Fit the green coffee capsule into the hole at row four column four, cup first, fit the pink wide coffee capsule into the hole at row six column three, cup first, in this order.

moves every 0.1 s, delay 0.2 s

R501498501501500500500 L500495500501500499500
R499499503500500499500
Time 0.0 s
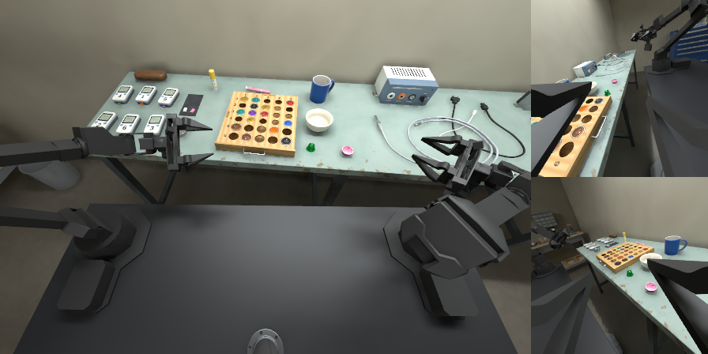C557 R595603342423511563562491578066 L463607353599509515510541409066

R495500506499500498500
R488503511496500495500
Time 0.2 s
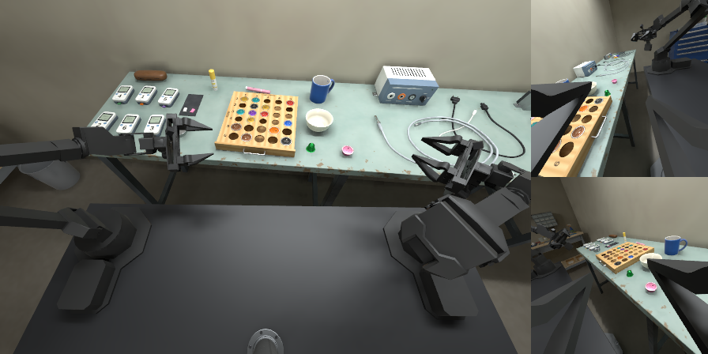C557 R595603343423512563562491578066 L463607353599509515510541409066

R481506517493500491496
R473511524490500487500
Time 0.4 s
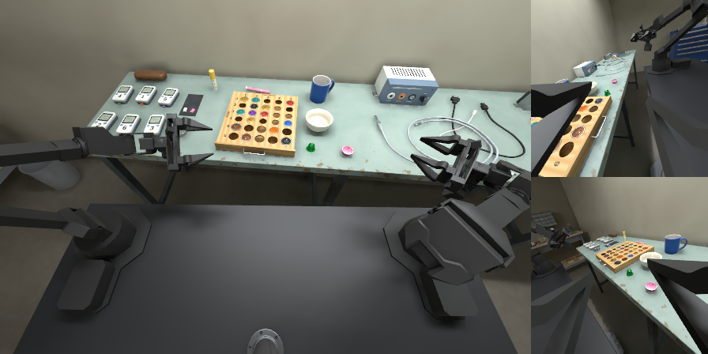C557 R594604344423514563562493578066 L463607353599509515510541409066

R467515531488500484500
R462518534486499482500
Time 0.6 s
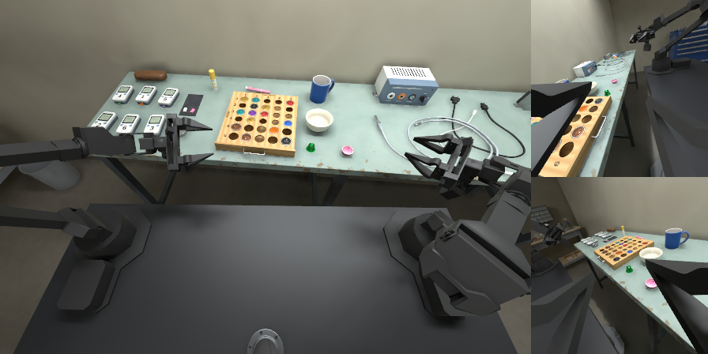C557 R591606347425522562562495578062 L463607353599509515510541409066

R459520535485499482495
R458522537484499482500
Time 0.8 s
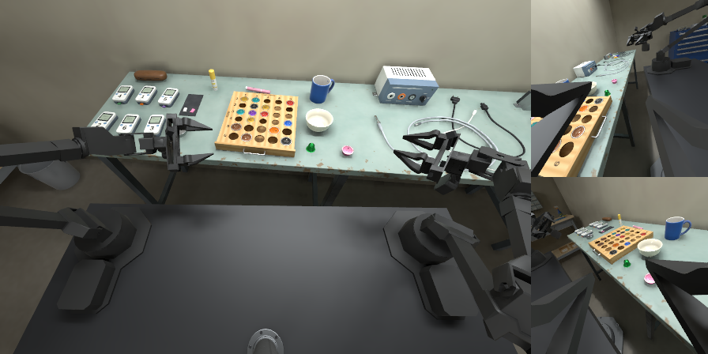C557 R584610353429538559562496578057 L463607353599509515510541409066

R457522537485499481500
R458521537486499480500
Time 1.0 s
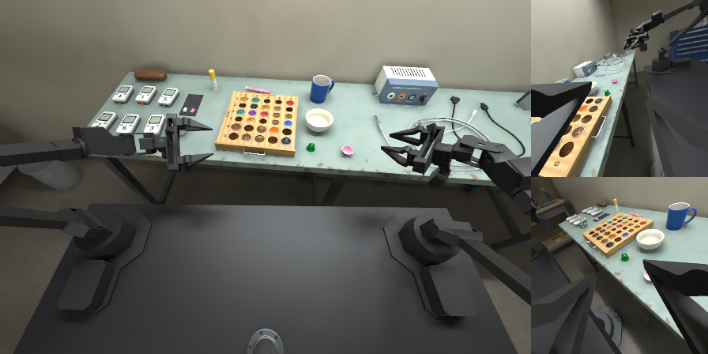C557 R580614357432547556562498578057 L463607353599509515510541409066

R458521536487498480496
R459520536487498480500
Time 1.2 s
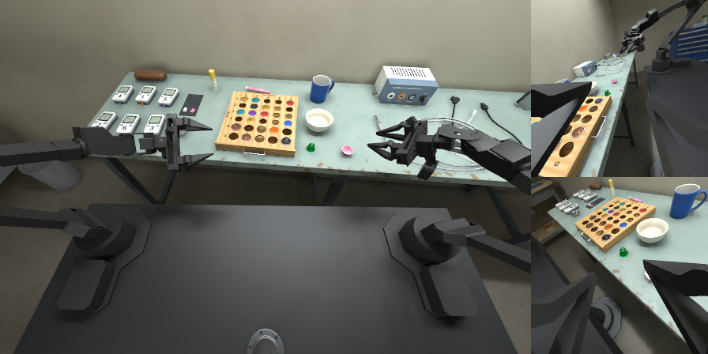C557 R574618363437559551563500578057 L463607353599509515510541409066

R459520536487498480500
R460519535487498481500
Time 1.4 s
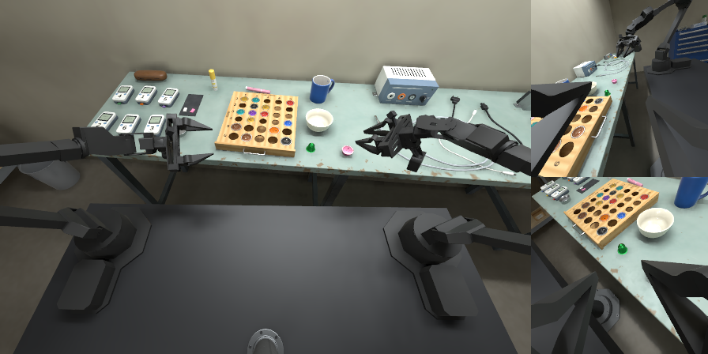C557 R568621368444569545562500578053 L463607353599509515510541409066

R460520533486498481496
R461521532485498481500
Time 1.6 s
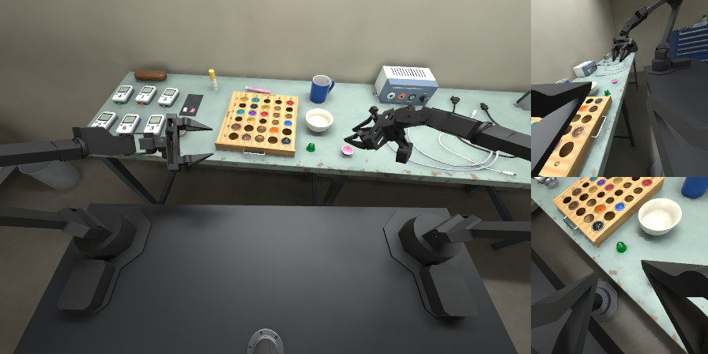C557 R562625373451578539563500578053 L463607353599509515510541409066

R461522533485498481500
R464523531486498482500
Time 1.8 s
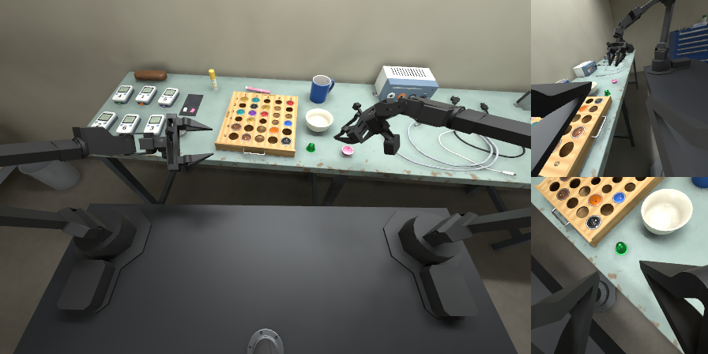C557 R556629378459586531562501578049 L463607353599509515510541409066

R467525528488499485500
R473526523491499489500
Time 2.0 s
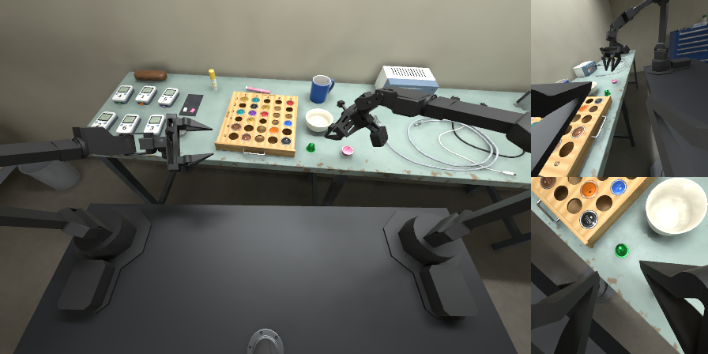C557 R549634384471593521562501579049 L463607353599509515510541409066

R479527518495500493497
R486525512498500496497
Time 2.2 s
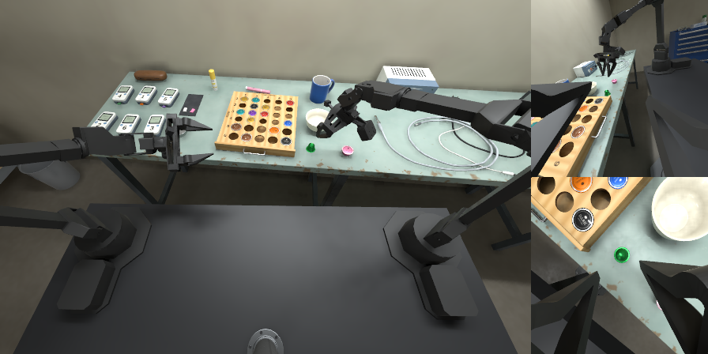C557 R546637386475595517562502579049 L463607353599509515510541409066

R491522506499500498500
R494514503
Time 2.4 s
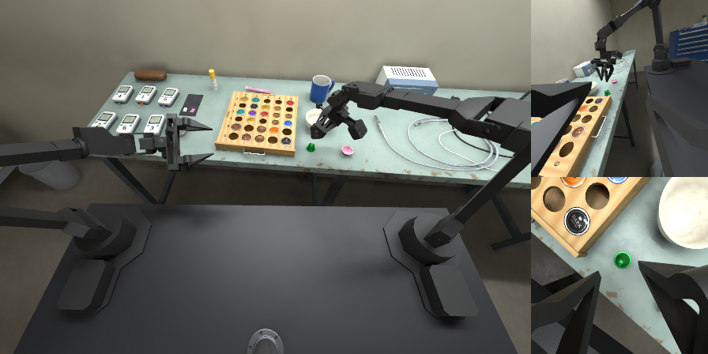C557 R544642388479597514562502579046 L463607353599509515510541409066

R496506502
hold
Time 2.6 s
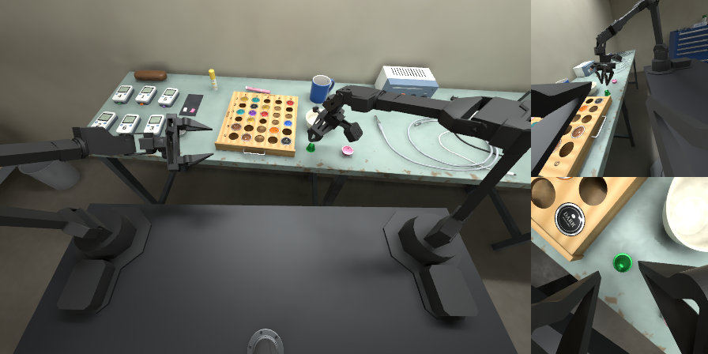C557 R544646389480597514562502579046 L463607353599509515510541409066

hold
hold
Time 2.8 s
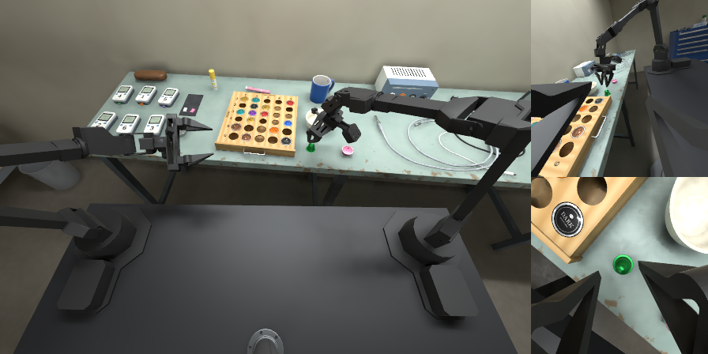C557 R543646389479597514562502579046 L463607353599509515510541409066

R499502500
R500506500
R501511500
R502516501
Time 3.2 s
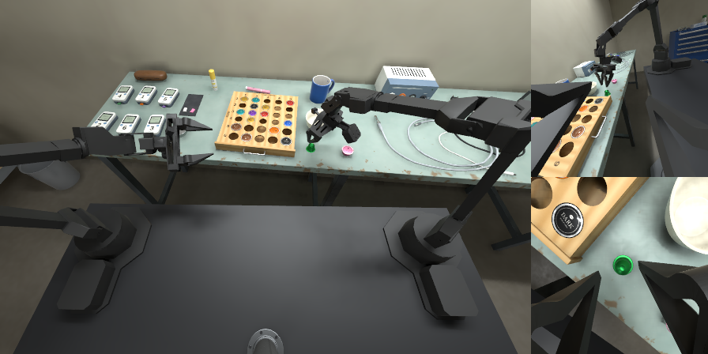C557 R543647389479597514562502579046 L463607353599509515510541409066

R503519501
R503520502
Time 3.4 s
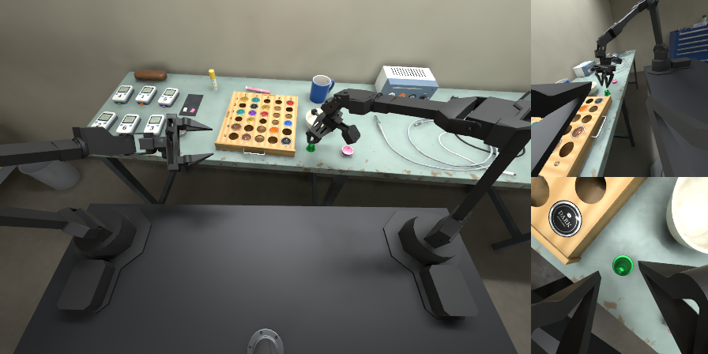C557 R543649389480597514562502579046 L463607353599509515510541409066

R503519502
R502516501
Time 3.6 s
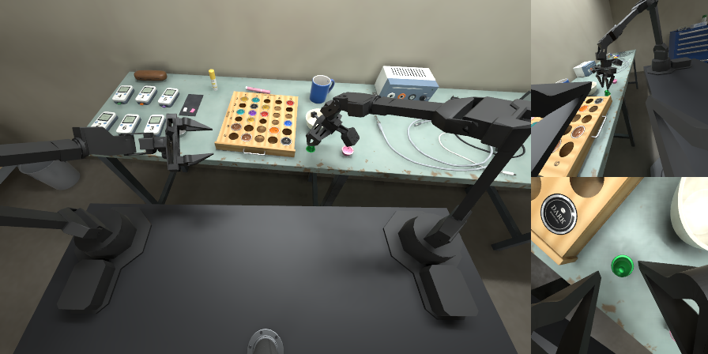C557 R544652389480597514561502579046 L463607353599509515510541409066

R502511501
R501507501
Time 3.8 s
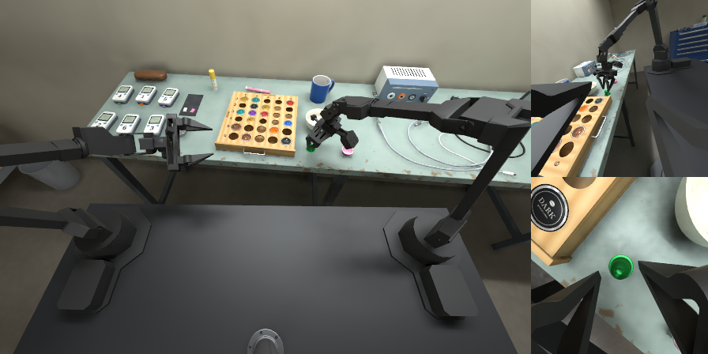C557 R544655389480597514561502579046 L463607353599509515510541409066

hold
hold
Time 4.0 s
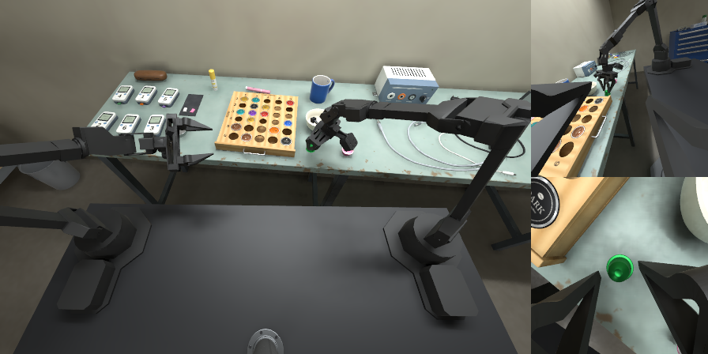C557 R544657389480597514562502579046 L463607353599509515510541409066

hold
hold
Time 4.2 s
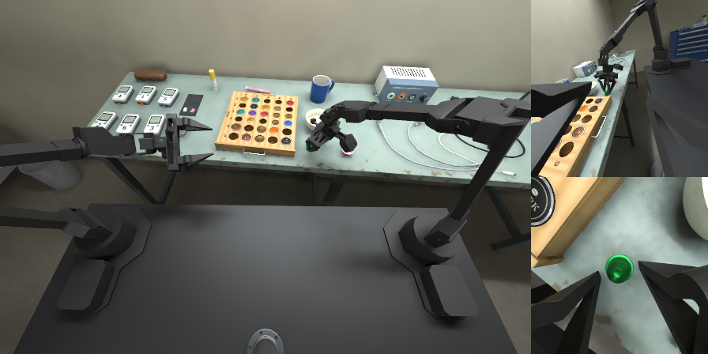C557 R544658389480597514562502579046 L463607353599509515510541409066

hold
R501499501501500501492
hold
R500499501501500501492
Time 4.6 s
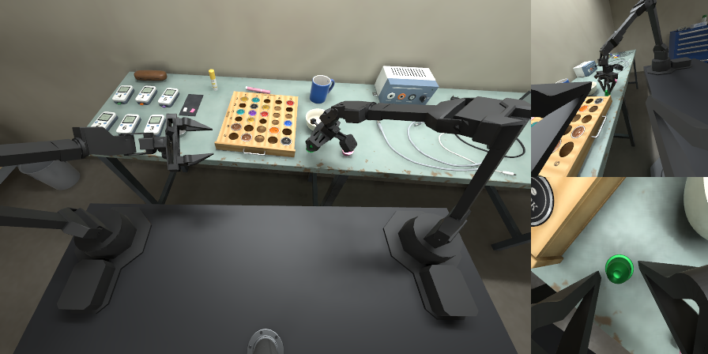C557 R544658389479597514561502579039 L463607353598509515510541409066

hold
R500497502501500500492
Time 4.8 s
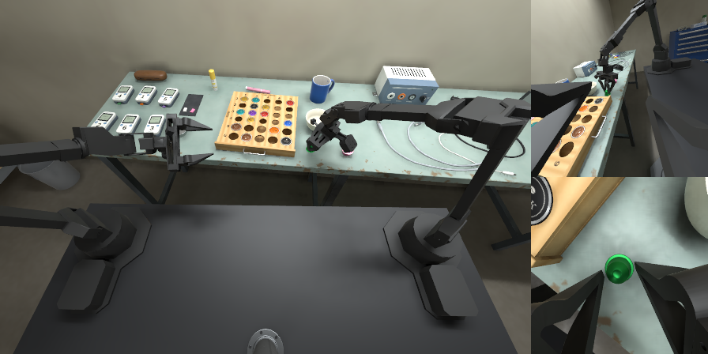C557 R545658389479597514561502579031 L463607353598509515510541409066

hold
R500497501500500500492
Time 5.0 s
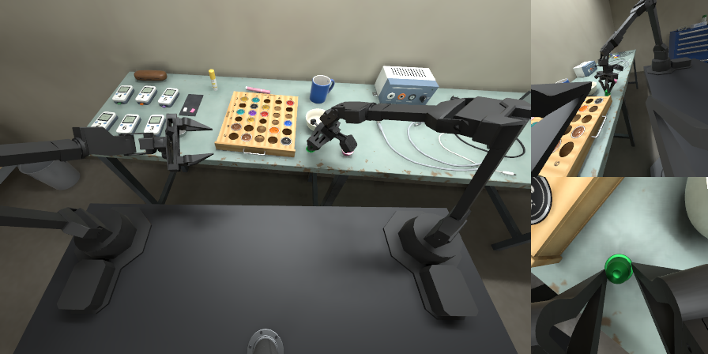C557 R545658389479597514561502579027 L463607353598509515510541409066

hold
hold
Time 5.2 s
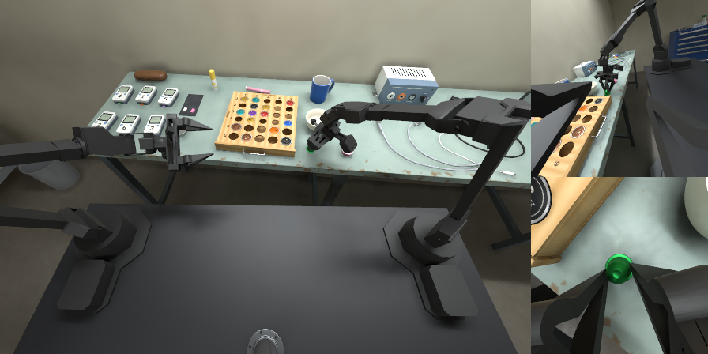C557 R545658389479597514561501579027 L463607353598509515510541409066

R499497502501501501500
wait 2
R499488503 L502495503499500498500
R498477504502500502500 L504495507496500496500
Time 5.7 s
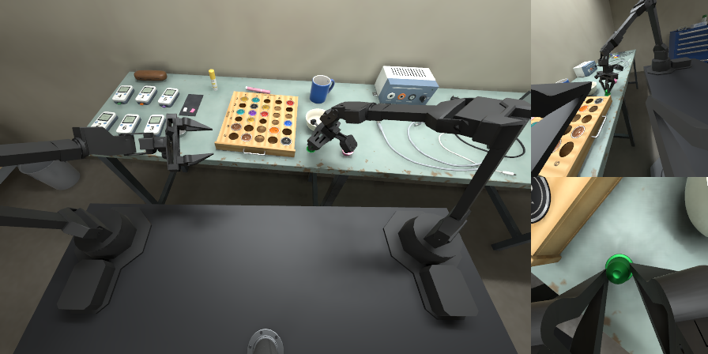C557 R545658389480597514562502579027 L463607353598509515510541409066

R498460505503500502500 L507494511491500494500
R496443507505500504500 L509492516487500492500
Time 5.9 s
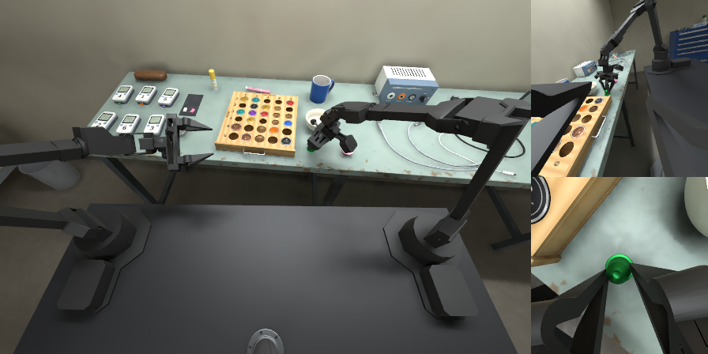C557 R545658389480597513562502579027 L463608353599509514510540409066

R493430508507500508500 L511492520483499490500
R490427507508500512500 L512492522480499488500
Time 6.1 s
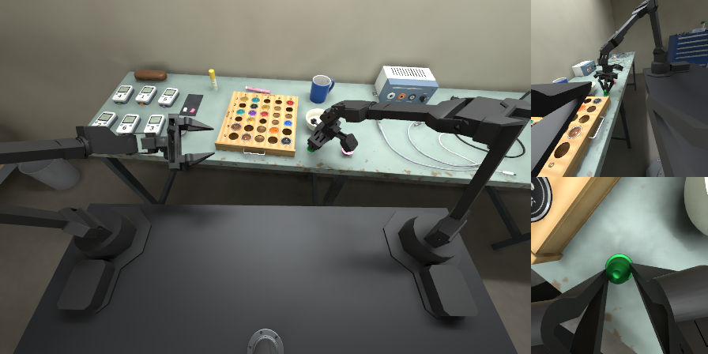C557 R545653389480597513562502579027 L465607355599506514511531405066

R486435505509500517500 L513493523479500488500
R483444504510500521500 L514494523478500488497
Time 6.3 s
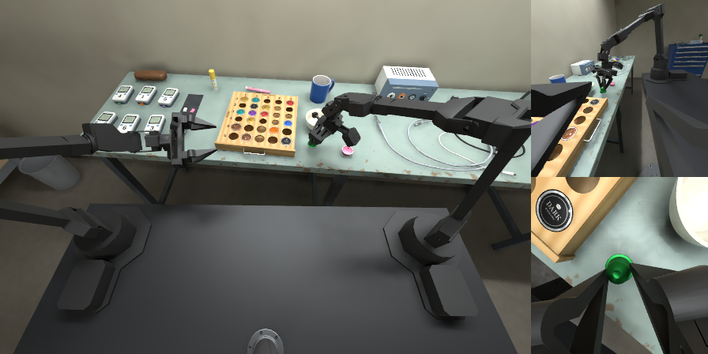C557 R544647389477596514561503579027 L466607357599503514513522403066

R480453504511500524500 L514494523478500488500
R481460503510501526500 L515495523478500488497
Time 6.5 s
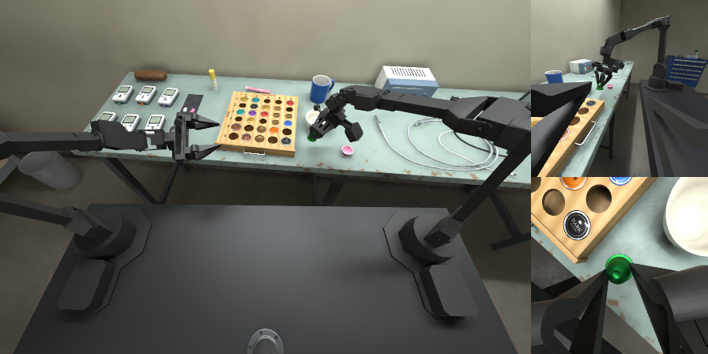C557 R541639390466592518560507580027 L469607361599498514514505401063

R481463503510501526500 L515494523478500488500
R481463503510502527500 L515494522478500488500
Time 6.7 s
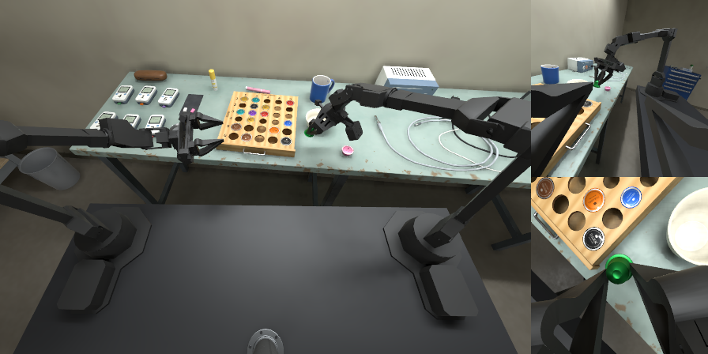C557 R538636390458588520559510580027 L470607364599496514514495401062

R480461503510502527500 L514494522478500488500
R480460504510503528500 L514494521479500488500
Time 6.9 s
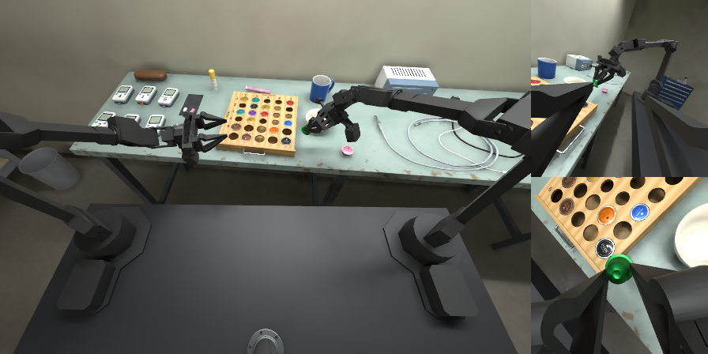C557 R535634390447581523557515581027 L472607367599492515514482403062

R481460504510503528500 L514494522479500488497
R482460503510503528500 L515494522479500488500
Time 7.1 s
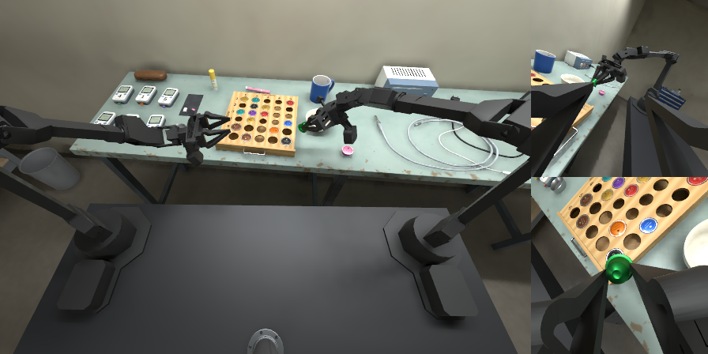C557 R531630390436573526555519581027 L474607370598488517512469406062

R482462502508502527500 L515494522478501488500
R481465501507502527500 L514493521478501488500
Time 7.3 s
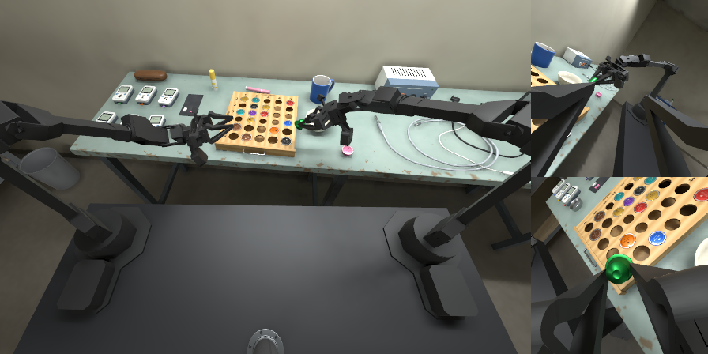C557 R528627390427562529552523582027 L476607374597485519511457410059

R481467502506502527500 L514493521479500488500
R481471502506502528500 L514493521479500488500
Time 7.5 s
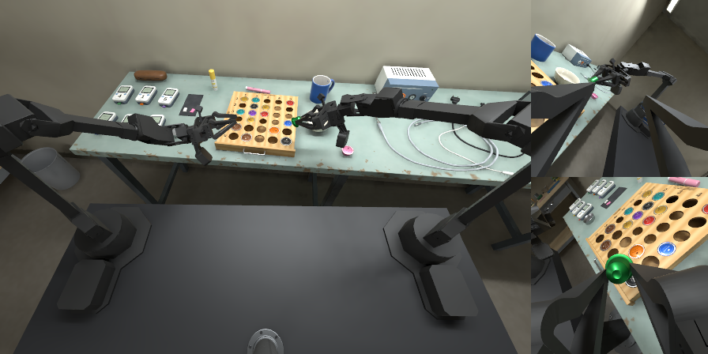C557 R525623390420551531549526583027 L478607377596482520507445417059

R480475501505502527500 L515494521479500488500
R480479501505501527500 L515494522478500488497
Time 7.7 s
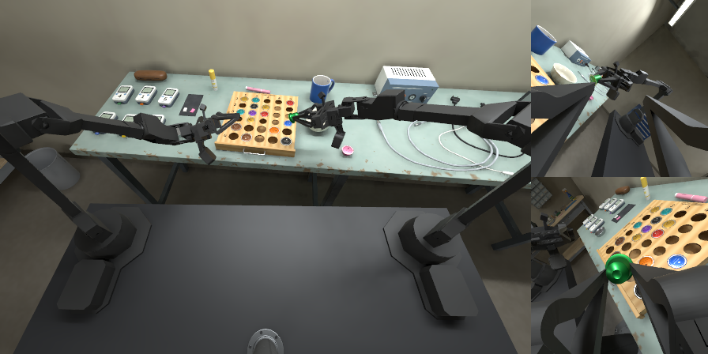C557 R522619391414537533545529584027 L480607380595480523504435424059

R480476502505501527500 L514494522478500488500
R482473503506501527500 L514494523478500488500
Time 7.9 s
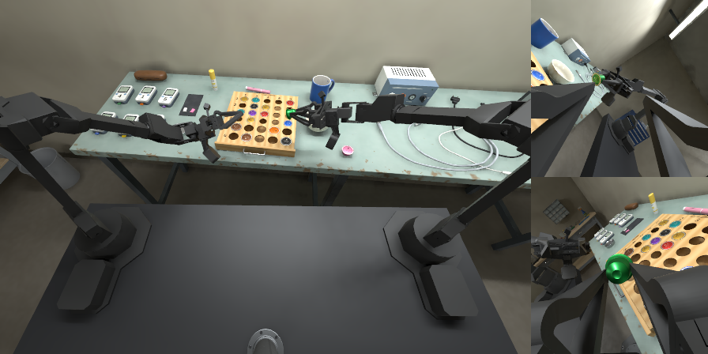C557 R519616391409524535541532585027 L482607383594478526501425433057

R483471504506501526500 L514495523478500489500
R484472504506501523500 L515495522478500489500
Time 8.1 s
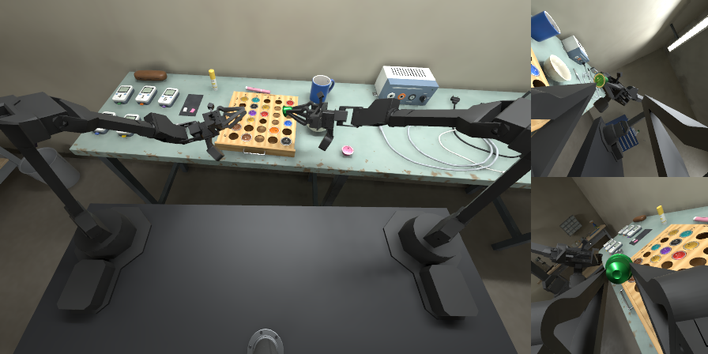C557 R516612392407510536537534586027 L484607386593476529496418444056

R487476503505501519500 L516495522479499489500
R490479502505501514500 L516495521479499489500
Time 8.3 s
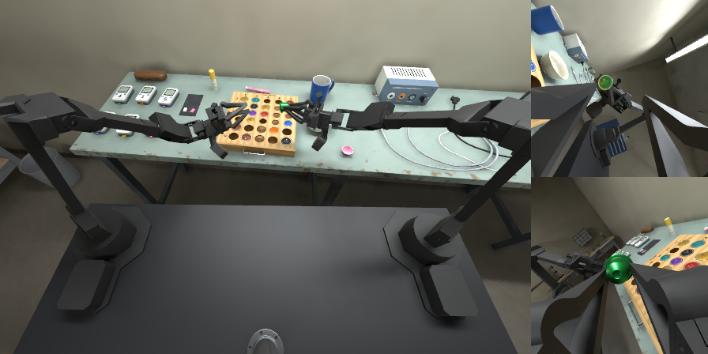C557 R513609392407495536532536587027 L486607391591474533490410458056

L517494520480500489497
R496488501502500506500 L519494518481500490500
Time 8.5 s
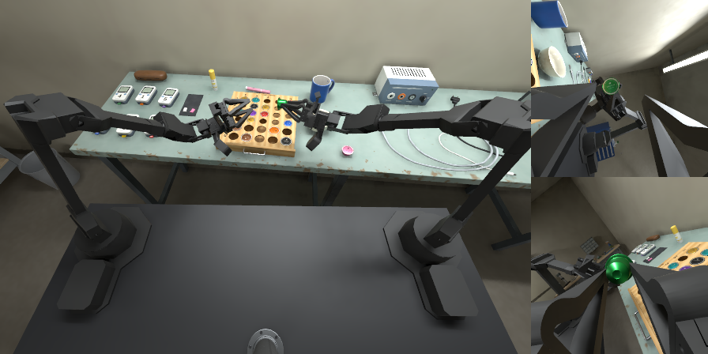C557 R512607392408490537531537588027 L488608393590474536487407466056

L523493512485500491500
L526493507489500493500
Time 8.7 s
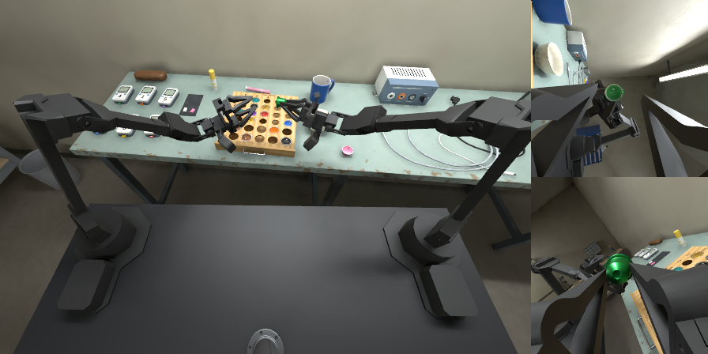C557 R512606393408487537530537588027 L491608396588474539481404479053

L524492502
L520492499
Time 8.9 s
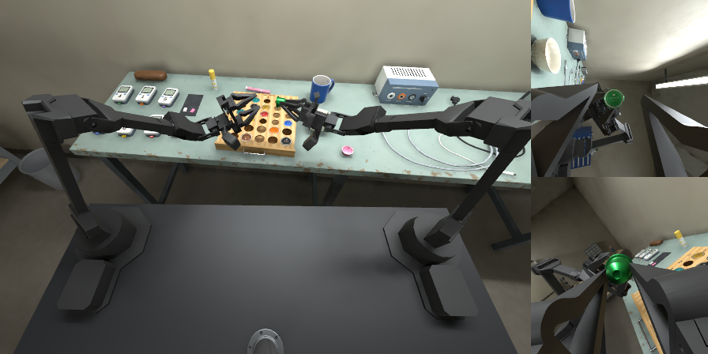C557 R512606393408487537530537588027 L494608397587474541478404484053

R498491500502500502500 L513491499
hold
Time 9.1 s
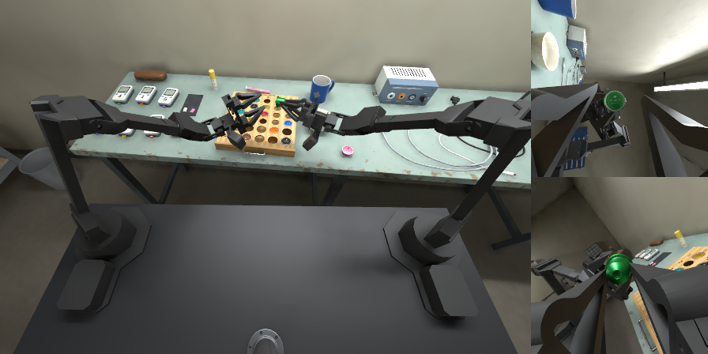C557 R512606393408487537530537588027 L497608397587474541477404486053

hold
hold
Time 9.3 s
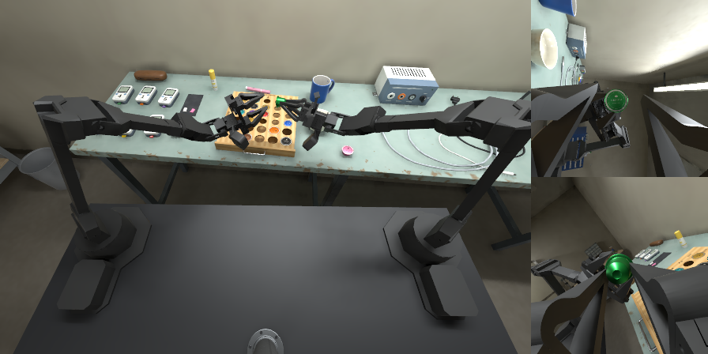C557 R512606393408487537530537588027 L499608397587474541477404487053

hold
L506492499
L510491498
L517489496501500499500
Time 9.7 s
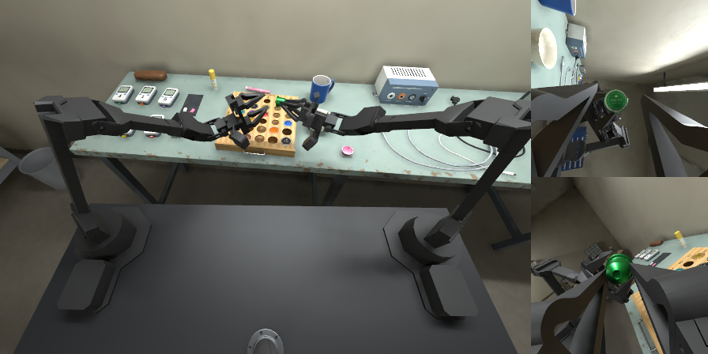C557 R512606393408486537530537588027 L499608397587474541477404487053

L522487495
L524487494500500499500
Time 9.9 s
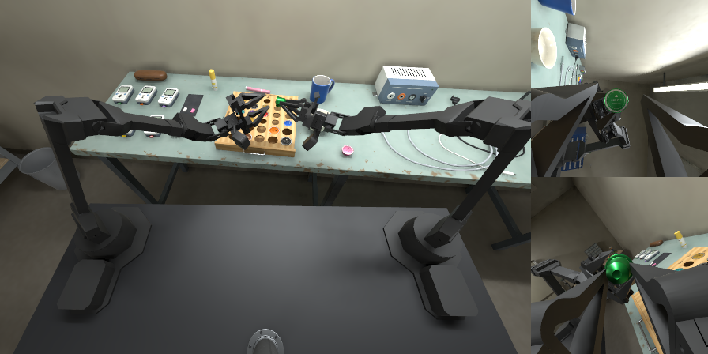C557 R512606393408486537530537588027 L500607397587474541477404487053

L523487494
L519489495
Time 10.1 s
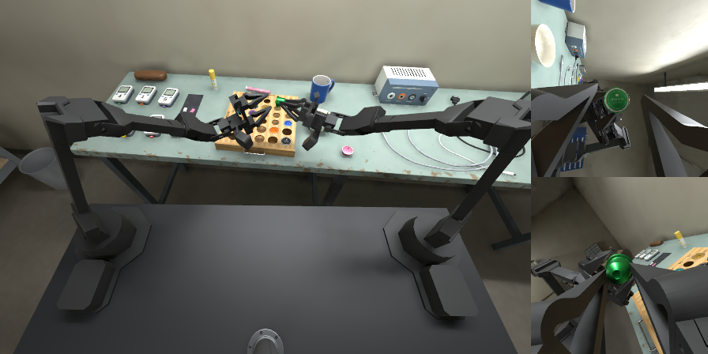C557 R512606393408486537530537588027 L503607396587474541478403487053

L514490497
hold
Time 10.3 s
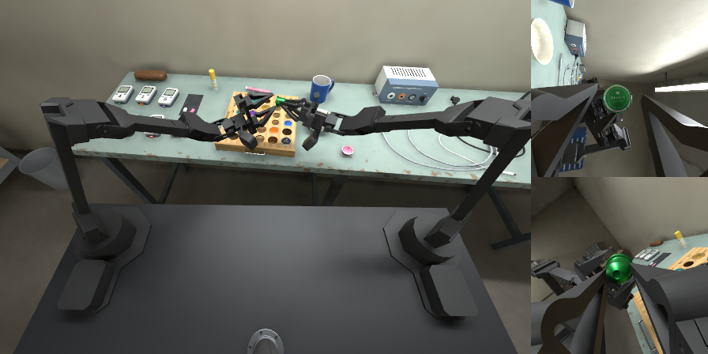C557 R512606393408486537530537588027 L507606395587475542478403488053

hold
L503491500
